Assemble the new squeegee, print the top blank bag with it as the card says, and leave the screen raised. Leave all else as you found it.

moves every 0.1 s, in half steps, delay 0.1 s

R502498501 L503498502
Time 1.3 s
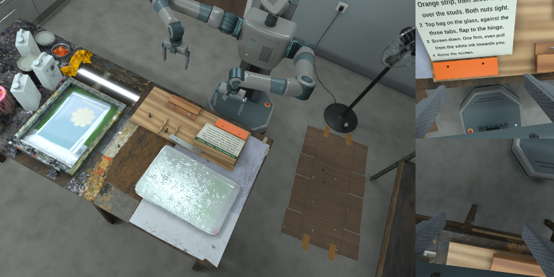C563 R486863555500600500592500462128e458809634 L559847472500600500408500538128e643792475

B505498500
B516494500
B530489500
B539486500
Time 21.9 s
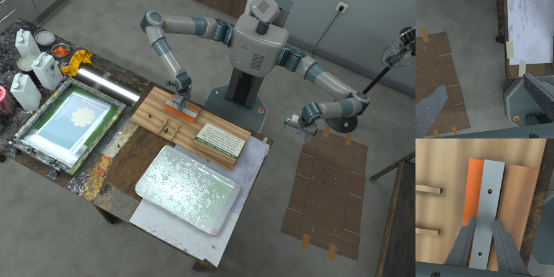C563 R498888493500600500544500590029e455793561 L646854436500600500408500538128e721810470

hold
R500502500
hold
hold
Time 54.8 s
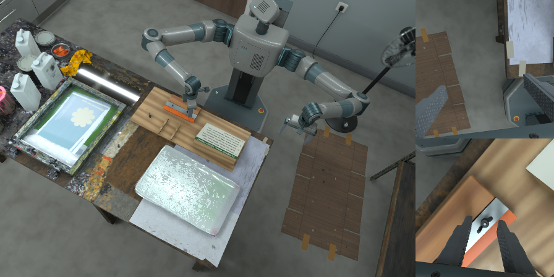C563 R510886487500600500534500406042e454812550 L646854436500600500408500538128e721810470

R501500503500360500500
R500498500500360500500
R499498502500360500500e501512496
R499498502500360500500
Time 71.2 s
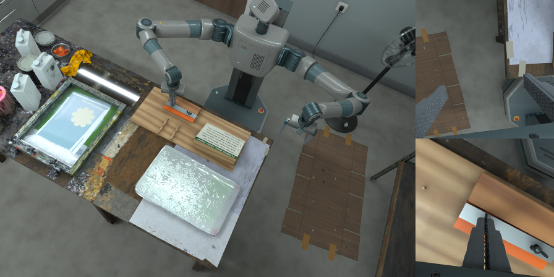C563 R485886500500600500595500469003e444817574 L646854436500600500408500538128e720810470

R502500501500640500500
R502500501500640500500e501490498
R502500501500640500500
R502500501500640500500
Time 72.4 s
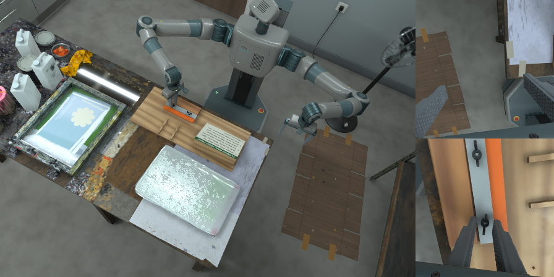C563 R486886499500600501433501425042e444814574 L646854436500600500408500538128e721810470

hold
hold
R501500503500454500500
R501500503500408500500e501502496
R501500503500372500500
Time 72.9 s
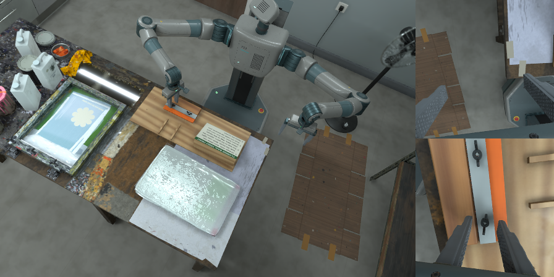C563 R486886500500600501444500417042e444814574 L646854436500600500408500538128e721810470

R500498500500362500500
R500498500500360500500e499506497
R500498500500360500500
R501498503500360500500
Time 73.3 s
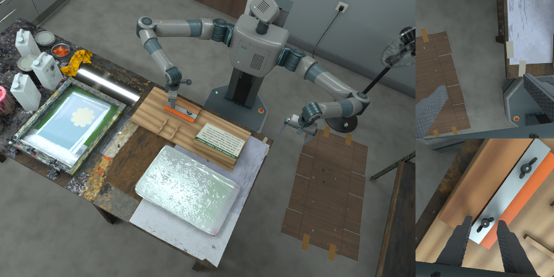C563 R485886499500600500521500402042e444815574 L646854436500600500408500538128e721810470

R501498503500360500500
R501498503500360500500e499508497
R500498500500360500500
R502498501500360500500
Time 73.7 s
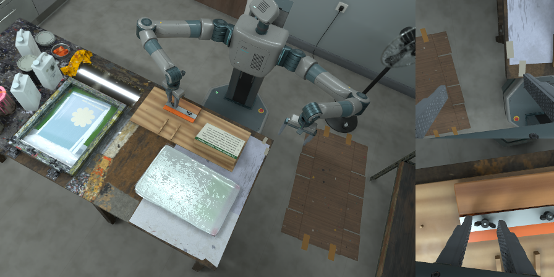C563 R485886500500600500587500450042e444817574 L646854436500600500408500538128e721810470

R501498503500368500500e501506496
R501498503500406500500
R499498502500450500500
hold
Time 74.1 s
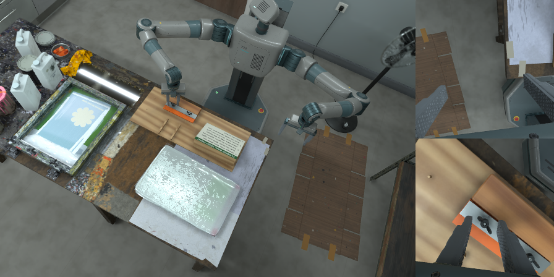C563 R486886500500600500598500517042e444817574 L646854436500600500408500538128e721810470

hold
hold
R502498501500500500460
R502500501500500500460
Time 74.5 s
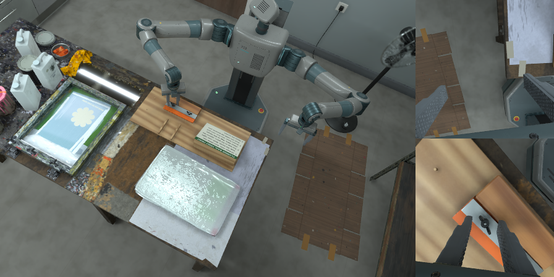C563 R485886499500600500598500521042e444817574 L646854436500600500408500538128e721810470

R501500503500500500460
hold
R501500503500508500500
R501500503500548500500
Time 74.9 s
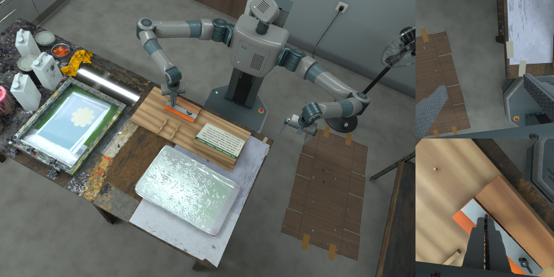C563 R486886499500600500598500521003e444817574 L646854436500600500408500538128e721810470

R501500503500592500500
R501500503500624500500e502492497
R501500503500636500500
R501500503500638500500
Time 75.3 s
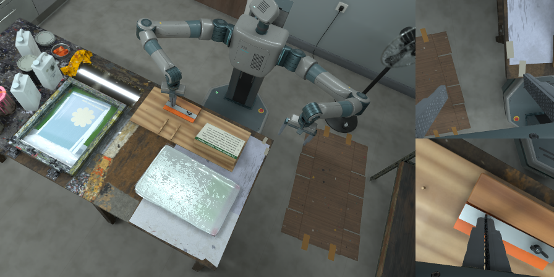C563 R486886499500600500595500469003e444816574 L646854436500600500408500538128e721810470

R501500503500640500500e502492497
R501500503500640500500
R501500503500640500500
R501500503500640500500e502492497
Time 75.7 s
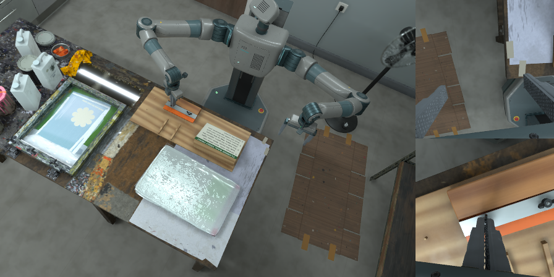C563 R486886499500600500541500409003e444815574 L646854436500600500408500538128e721810470

R501500503500640500500
R501500503500640500500
R501500503500634500500e503492495
R501498503500594500500
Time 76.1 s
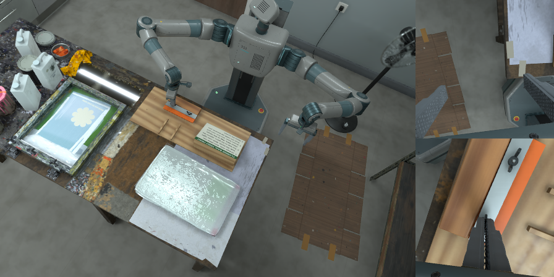C563 R486886499500600500460500408003e444814574 L646854436500600500408500538128e721810470

R501498503500550500539
hold
hold
hold
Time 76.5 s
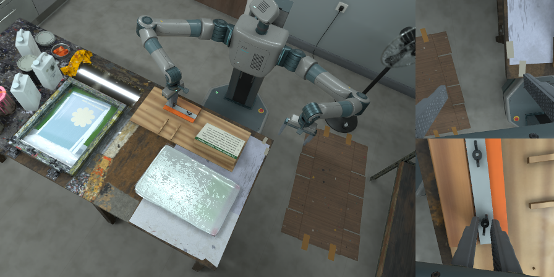C563 R486886500500600500433500425042e444813574 L646854436500600500408500538128e721810470

R499498502500492500500
R500498500500454500500
R499500502500408500500
R501500503500376500500e501508491
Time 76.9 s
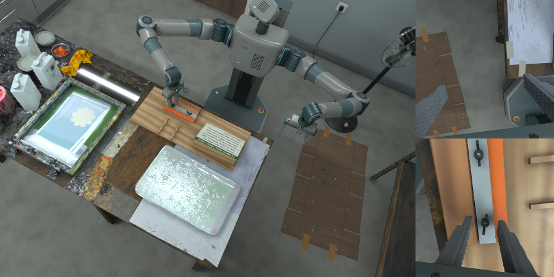C563 R486886499500600500444500417042e444814574 L646854436500600500408500538128e721810470

R501500503500364500500
R502496501500360500500
R502498501500360500500e501504496
R499498502500360500500
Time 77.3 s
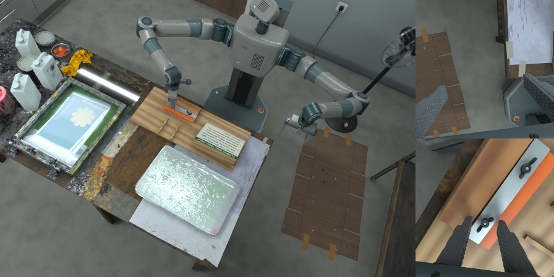C563 R486886500500600500521500402042e444815574 L646854436500600500408500538128e721810470

R499498502500360500500
R501498503500360500500
R501500503500360500500e499508497
R501500503500360500500
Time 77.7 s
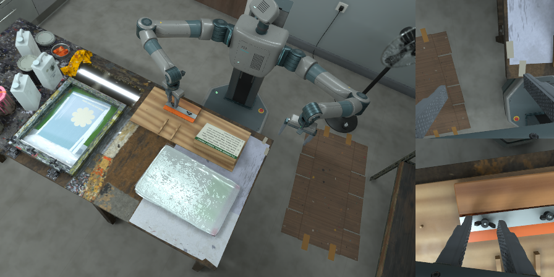C563 R486886500500600500587500450042e444817574 L646854436500600500408500538128e721810470

R500498500500368500500
R500498500500406500500
hold
hold
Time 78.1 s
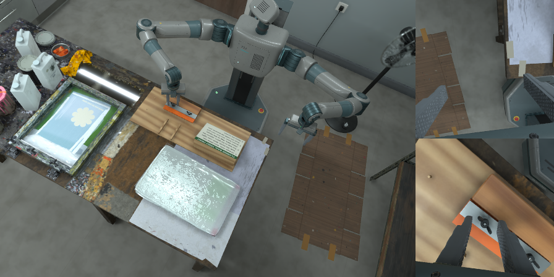C563 R485886499500600500598500517042e444818573 L646854436500600500408500538128e721810470

R501498503
hold
R501498503498500499460
R501498503498500499460
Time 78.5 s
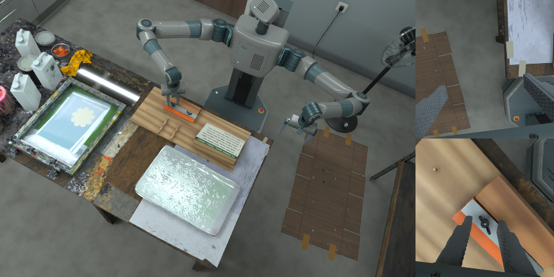C563 R485886499500600500598500520041e444818574 L646854436500600500408500538128e721810470

R502500501500500500472
hold
hold
hold
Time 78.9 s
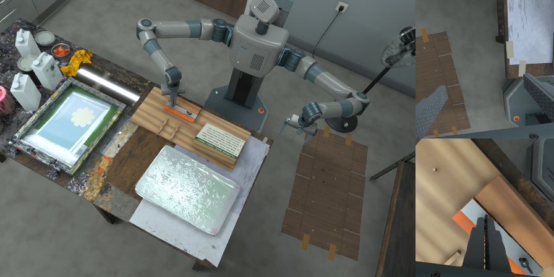C563 R485886499500600500598500520003e444818574 L646854436500600500408500538128e720810470

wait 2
R501500503500546500500e502492497
R501500503500592500500
R501500503500628500500
R501500503500636500500e502490497
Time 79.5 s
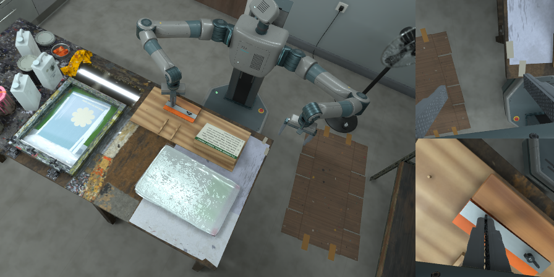C563 R486886499500600500599500488003e444817574 L646854436500600500408500538128e720810470

R501500503500638500500
R501498503500640500500
R501498503500640500500
R501498503500640500500e502492497
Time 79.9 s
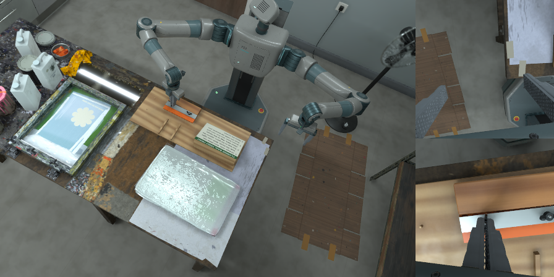C563 R486886499500600500559500419003e444816574 L646854436500600500408500538128e721810470

R501498503500640500500
R501498503500640500500
R499498502500642500500e503490495
R499498502500634500500
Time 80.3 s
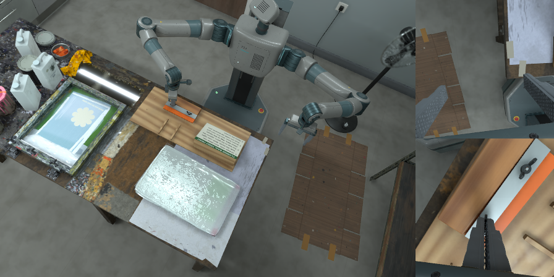C563 R486886499500600500480500402003e444815574 L646854436500600500408500538128e721810470

R499498502500594500500
R501498503500550500539
hold
hold
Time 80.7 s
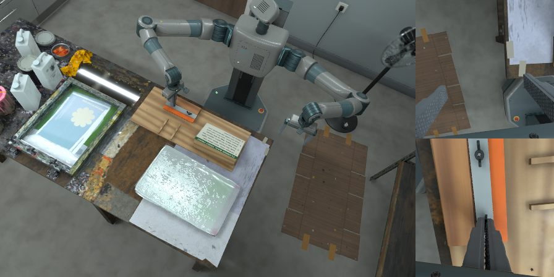C563 R486887499500600500434500425017e444814574 L646854436500600500408500538128e721810470

hold
R500498500500492500500
R500500500500452500500
R500500500500408500500e499502497
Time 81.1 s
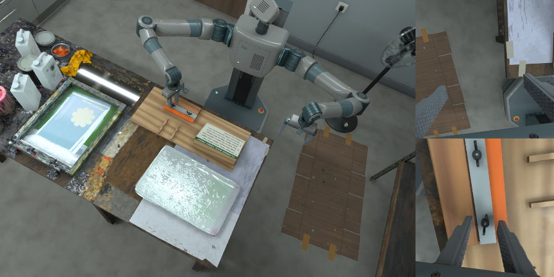C563 R485886499500600500435500424042e444814574 L646854436500600500408500538128e721810470

R501500503500376500500
R501498503500364500500
R501498503500360500500
R502498501500360500500e498506499
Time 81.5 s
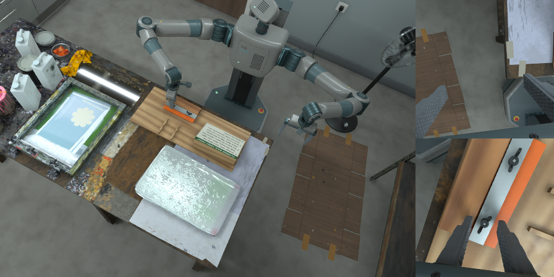C563 R486887500500600500500500400042e444815574 L646854436500600500408500538128e721810470

R499498502500360500500
R500498500500360500500
R501498503500360500500e499508497
R501498503500360500500
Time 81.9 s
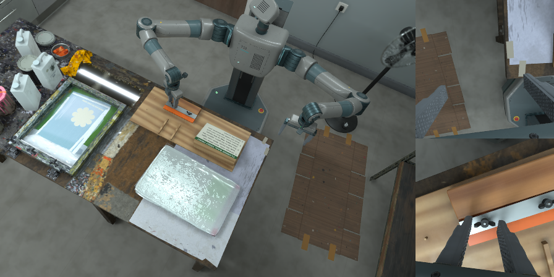C563 R486887499500600500574500433042e444817573 L646854436500600500408500538128e721810470

R501498503500360500500
R502498501500368500500e499506497
R500498500500406500500
hold
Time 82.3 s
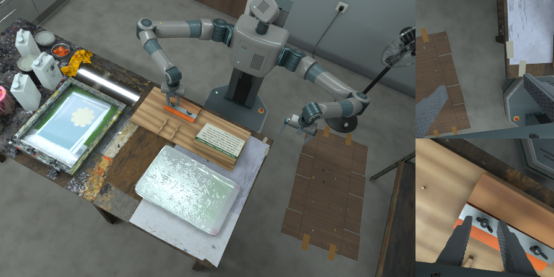C563 R486887500500600500600500508042e444817574 L646854436500600500408500538128e721810470

R501498503500484500500
hold
hold
R500500500500500500460
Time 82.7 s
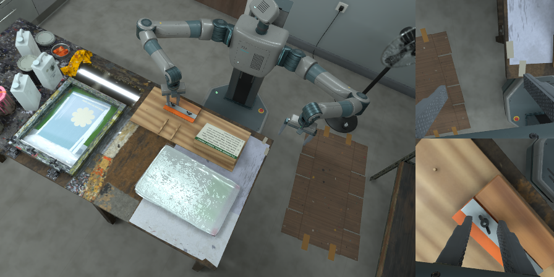C563 R486886500500600500598500521042e444817574 L646854436500600500408500538128e721810470

R500500500500500500460
R500500500500500500475
hold
R501500503499508502500
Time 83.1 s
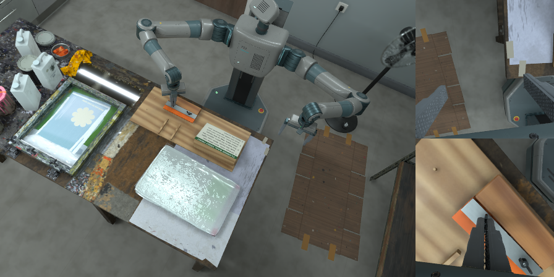C563 R486887499500600500598500521003e444818573 L646854436500600500408500538128e721810470

R501500503499546502500
R501500503500590500500
R501500503498624499500e502496497
R501498503498636499500
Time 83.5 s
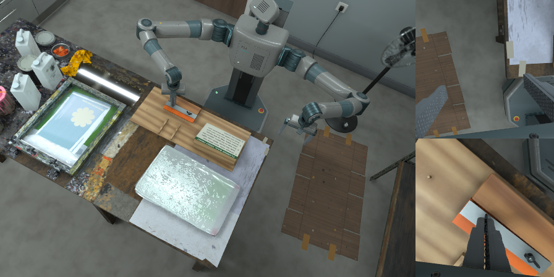C563 R485887499500600500599500489003e444817573 L646854436500600500408500538128e721810470

R501498503500640500500e502490497
R501498503500640500500
R501498503500640500500e503490495
R502498501499640502500
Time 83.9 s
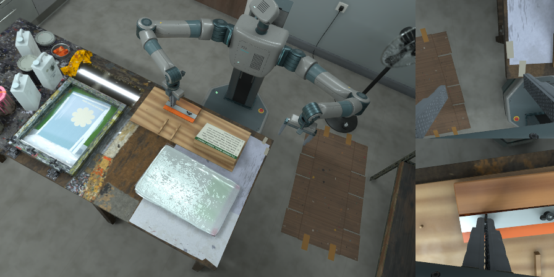C563 R485887499500600500559500419003e444816574 L646854436500600500408500538128e721810470

R502498501499640502500
R502498501500640500500e502490497
R502498501499640502500
R502498501499634502500
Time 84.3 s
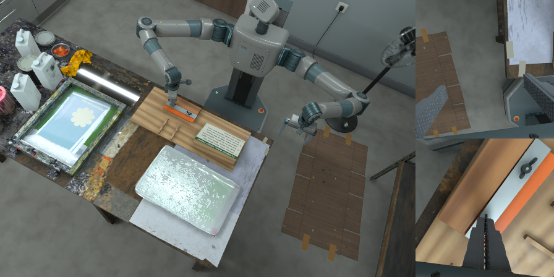C563 R485887500500600500480501402003e444814574 L646854436500600500408500538128e721810470

R502498501500594500500
R501498503500550500539
hold
hold
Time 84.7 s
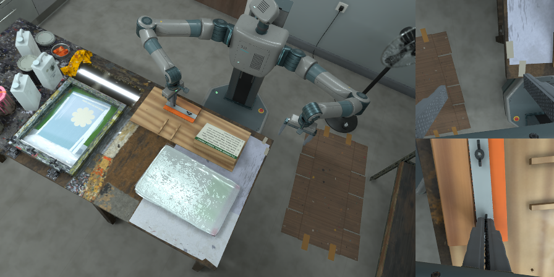C563 R486887500500600500434500425026e444814574 L646854436500600500408500538128e721810470

hold
hold
hold
R500498500500454500500e502500494
R500498500500408500500
